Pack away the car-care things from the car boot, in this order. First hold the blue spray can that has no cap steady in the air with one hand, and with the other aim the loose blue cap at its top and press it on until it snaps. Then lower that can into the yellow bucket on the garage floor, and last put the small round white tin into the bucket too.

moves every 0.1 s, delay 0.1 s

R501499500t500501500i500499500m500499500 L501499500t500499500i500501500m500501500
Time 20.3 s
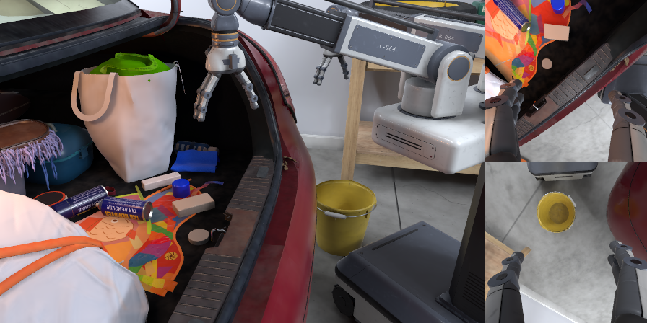C526 R587604654500600500414500450126t500425646i512574647m488574647e607546638 L490579485500600500587500550126t500575645i512426647m488426647e514525491

R501498499499500501500t500509500i500491500m500491500 L498500500500499501500t500491500i500509500m500509500
R501496499499501503500t500512500i500488500m500488500 L493502501501497502500t500488500i500512500m500512500
R502492497497502507500t500511500i500489500m500489500 L484507503501494504500t500489500i500511500m500511500
R502488496495502510500t500508499i500490499m500490499 L474513505502491506500t500492500i500511500m500511500
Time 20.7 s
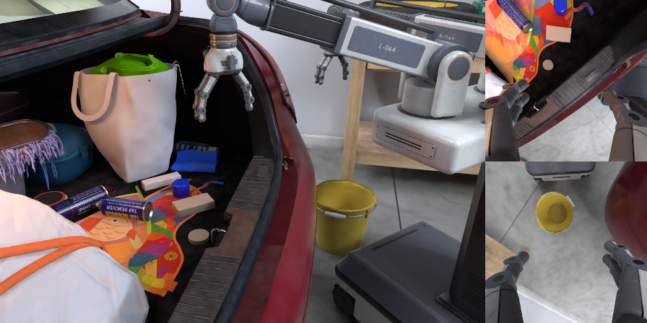C526 R587603654497600499413497450111t500435646i512563647m488563647e608545638 L488580486498600501585502553112t500565646i512436647m488436647e513525491

R502484495493503513500t500507500i500489500m500489500 L464518507503488508500t500493500i500511500m500511500
R502482494492504515500t500506500i500490500m500490500 L458520508503485510500t500494500i500511500m500511500
R504481493492504517500t500506500i500495500m500495500 L455522509503484511500t500494500i500504500m500504500
R504481492492504518500t500505500i500501500m500501500 L454522509503484512500t500494500i500503500m500503500
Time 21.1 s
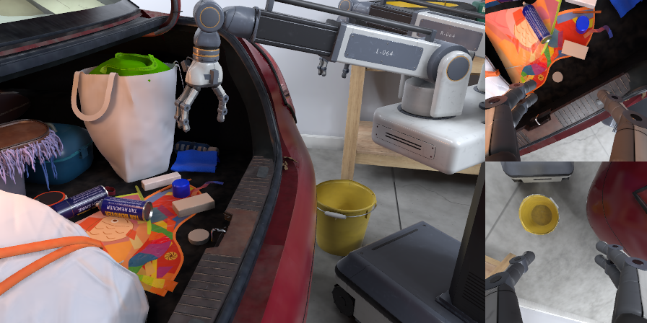C526 R588598652481598491413479455093t500442646i512553647m488553647e617542640 L474587488488599503576507565093t500558646i512447647m488447647e506531492

R503482492491504518500t500504501i500494500m500494500 L454522509503484512500t500501500i500503500m500503500
R502482492491504517500t500500499i500499500m500499500 L454522509503483512500t500491501i500512500m500512500
R503481493491504517500t500500499 L454523510503483512500t500497500i500501500m500501500
R503481493492504517500t500513500i500491500m500491500 L454523510503484512500t500490500i500506500m500506500
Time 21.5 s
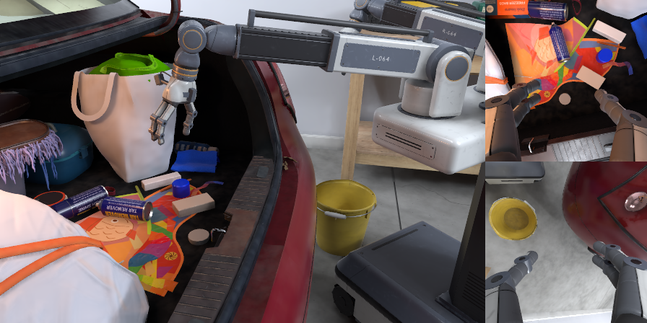C526 R588590648454587480421450465085t500447646i512549647m488549647e630541641 L452597492470596502554515583079t500551647i512455647m488455647e496541495

R503483493492503516500t500501500i500500499m500500499 L457521509503485511500t500501499i500495500m500495500
R502485493493503515500t500499500i500502500m500502500 L461518508503486510500
R502488495494502512500t500496500 L470514506502489508500
R502492497496502508500 L481509504502493506500
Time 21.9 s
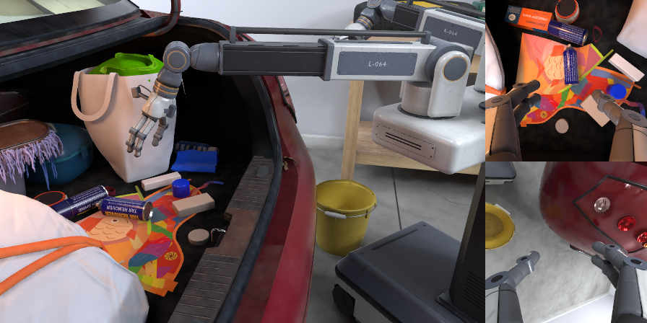C526 R588583645436572474432431475082t500450646i512548647m488548647e641542640 L434606495458591498533518593081t500550646i512452647m488452647e486551499

R501495499498501504500 L490504502
R501498499 L497500501500499502500
hold
L501498500
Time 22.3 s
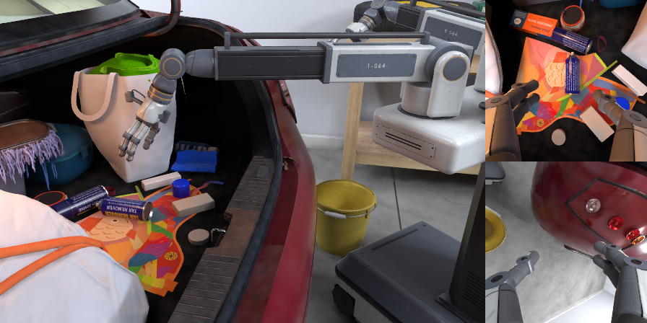C526 R588581645432568473436427478083t500449646i512550647m488550647e644543640 L430608496454589497528518594083t500551646i512451647m488451647e483555501

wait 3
R501498499 L502497499
hold
hold
L501498500
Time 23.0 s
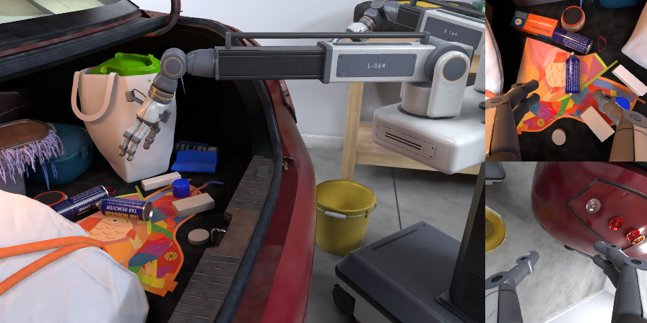C526 R588581644432568473436427478083t500449646i512550647m488550647e644543640 L430608496454589497528518594083t500551646i512451647m488451647e484555501

hold
L501499500
R501504500e501505501 L501503500e500505501
R501511500e500513501 L501510500e499512500
R501519500e500520501 L501518500e499520500
R501524500e500525500 L500524500e499525500
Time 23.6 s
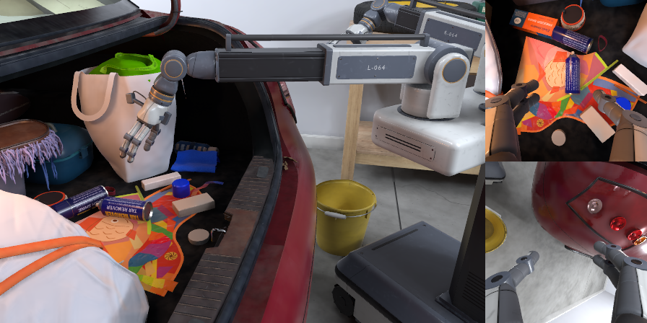C526 R588583644432568473436427478083t500449646i512550647m488550647e644546640 L430609496454589497528518594083t500551646i512451647m488451647e484557501

R501526500e500526500 L500526500e499526500
R501520500e500521500 L501520500e499521500
R501516500e500518500 L501515500e500517500
R501519500e500521500 L501518499e499520500
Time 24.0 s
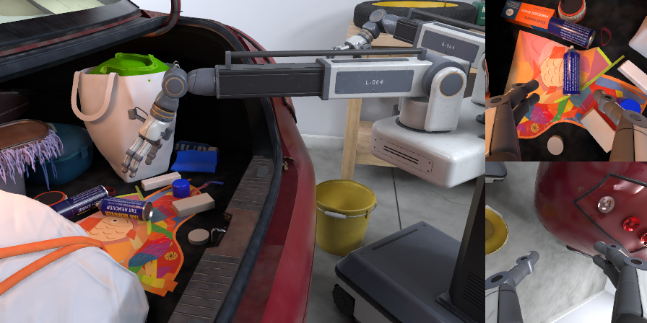C526 R588594645432568473436427478083t500449646i512550647m488550647e644555640 L430621496454589497528518594083t500551646i512451647m488451647e484567501

R501523500e500524500 L501522500e499523500
R501521500e500522500 L501520500e499521500
R501517500e500519500 L500517500e499518500
R501514500e500517500 L500514500e499516500
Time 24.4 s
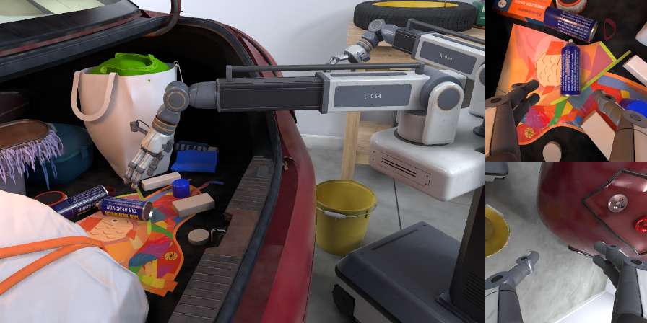C526 R588603645432568473436427478083t500449646i512550647m488550647e644564640 L430629496454589497528518594083t500551646i512451647m488451647e484576501

R501509499e500512500 L501509500e499511500
hold
hold
hold
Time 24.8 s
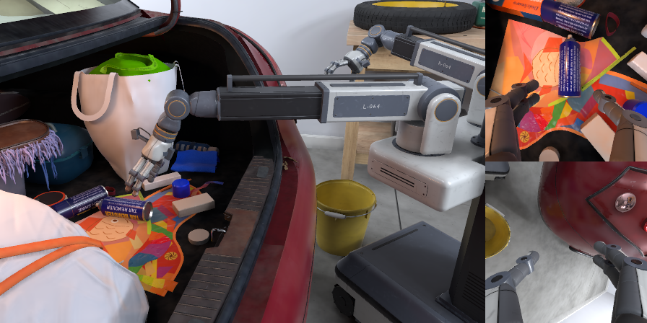C526 R589607644432568473436427478083t500449646i512550647m488550647e644569640 L430634496454589497528518594083t500551646i512451647m488451647e484580501

hold
hold
L498506500500499500500t500493500i500504500m500504500
L495516501501498501500
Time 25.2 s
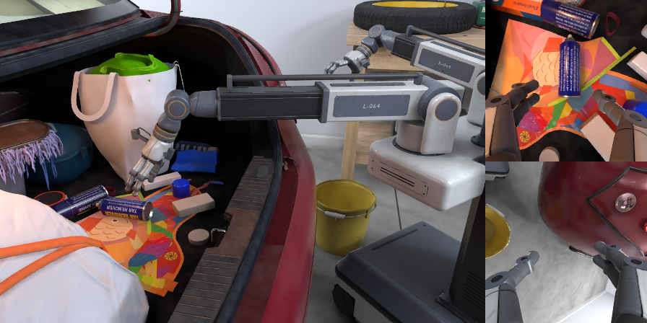C526 R589607644432568473436427478083t500449646i512550647m488550647e644569640 L430634496454589497528518594082t500551646i512451647m488451647e484580501

L491529502501498501500i500504500m500504500
L489537502501498502500t500498500i500504500m500504500
L489537501501498501500i500504500m500504500
L490532500t500499500i500505500m500505500
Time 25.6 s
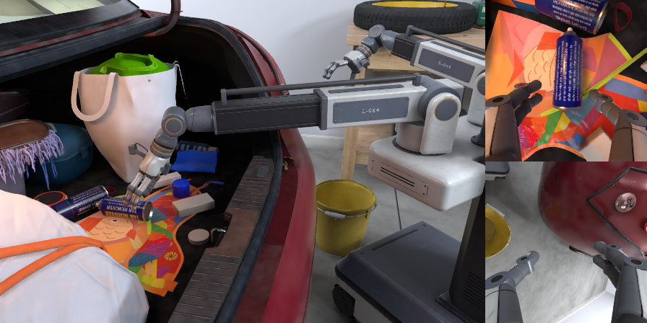C526 R589607644432568473436427478083t500449646i512550647m488550647e644569640 L426647496453588496525517595071t500544646i512456647m488456647e481590502

L493523500t500496500i500505500m500505500
L496514500500500501500i500505500m500505500
L499506500t500495500i500505500m500505500
Lt500495500i500505500m500505500
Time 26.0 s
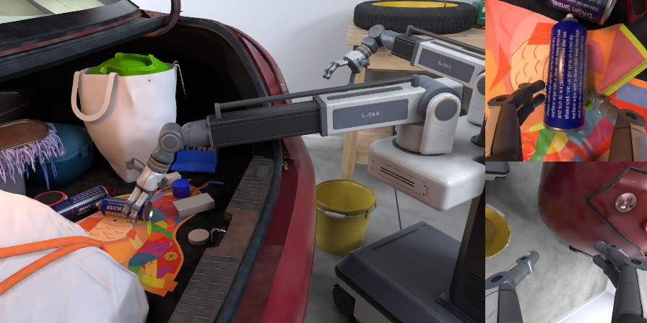C526 R589607644432568473436427478083t500449646i512550647m488550647e644569640 L423656497452588496524517596063t500541646i512461647m488461647e478599502

Lt500495500i500505500m500505500
Lt500495500i500505500m500505500
Lt500495500i500505500m500505500
Lt500495500i500501500m500506500
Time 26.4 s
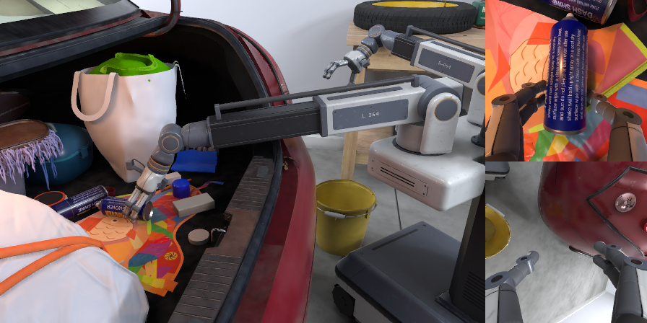C526 R589607644432568473436427478083t500449646i512550647m488550647e644569640 L423657496452588496524517596052t500535646i512466647m488467647e478600502

Lt500499500m500506500
Lm500506500
Lt500489497i500510498m500508498
Lt500476493i500518495m500515495
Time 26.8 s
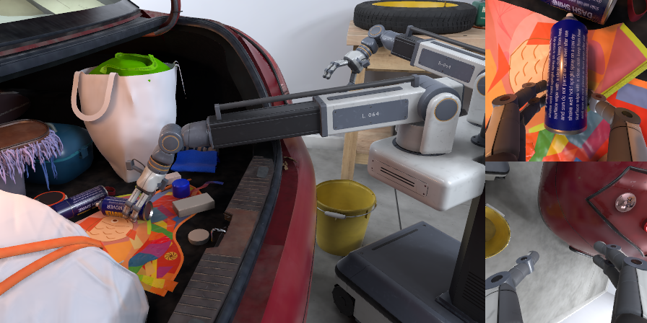C526 R589607644432568473436427478083t500449646i512550647m488550647e644569640 L423657496452588496524517596049t500535646i512466647m488471647e478600502

Lt500468488i500524493m500522492
Lt500469489m500521493
Lm500521493
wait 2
L500497500
hold
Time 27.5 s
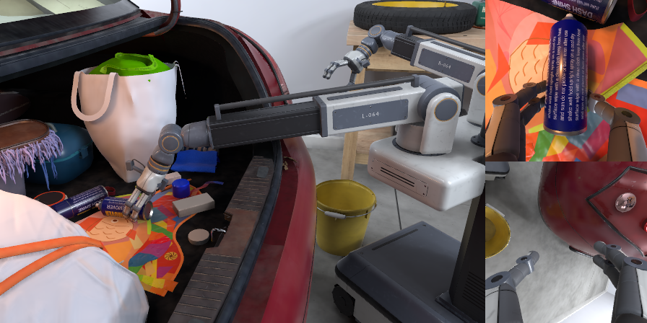C526 R589607644432568473436427478083t500449646i512550647m488550647e644569640 L423657496452588496524517596045t500532645i512468646m488472646e478600502

hold
hold
R501499499498500502500 L503491500
R501499498497501504500 L506484500
R501500496495502507500 L512473501501501500500
